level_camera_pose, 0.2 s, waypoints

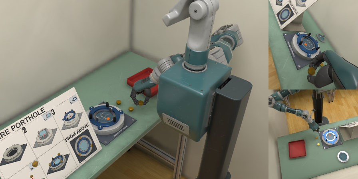R 63 1014 1267, -2 100 1, -100 -2 8, 19, tips 15 29 124, 23 63 125, 6 62 126, -10 43 56, -22 41 51. Base. Camera 1112, 2 60 80, 100 -3 0
R516753567498600501400498508019t500500500i500500500m500500500r500500500l500500500 B500500500

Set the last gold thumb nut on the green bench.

R519762569499600501402499519004t501514496i499494498m499492496l501500501
